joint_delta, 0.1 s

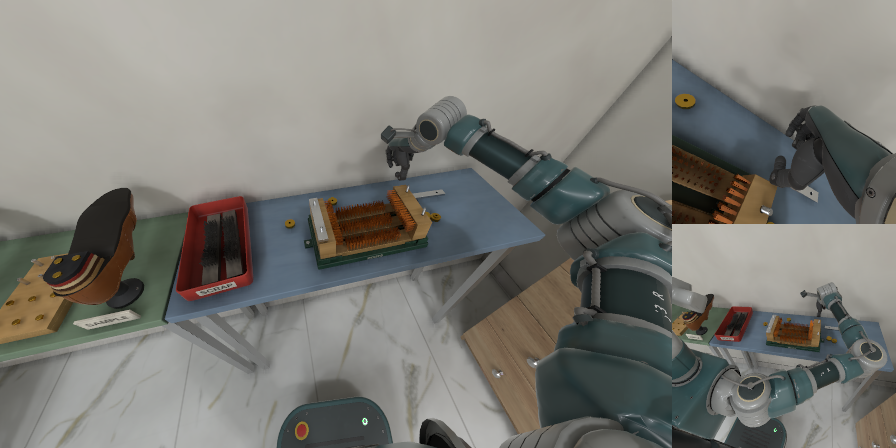R joints 83 52 -76 86 68 -65 28, 663 -241 902, 0 0 -100, 99 13 0, 21, tips 17 22 106, 17 72 108, 6 44 74, -10 41 66, -22 40 60. Torso joints 578. Base. Camera 132 -12 1297, 66 -7 -75, -11 -99 0

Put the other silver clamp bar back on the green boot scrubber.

R469546517457538538406501t500500500i500500500m500500500r500500500l500500500 B500500500
